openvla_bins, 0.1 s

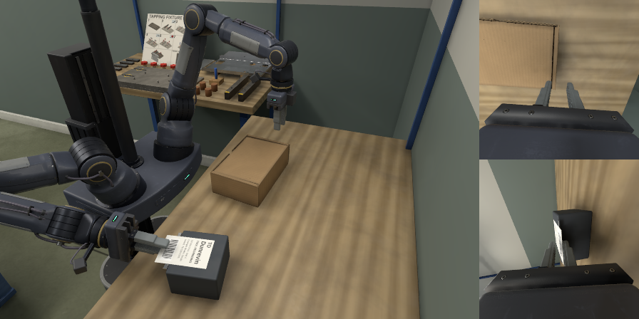R -170 194 693, 97 21 -6, -14 80 58, 15. L 130 -117 1017, 3 82 57, 48 -51 71, 30. Base. Camera 1471, -3 -82 -57

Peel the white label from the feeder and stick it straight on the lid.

128 128 128 128 128 128 3 128 128 128 128 128 128 70 128 128 128
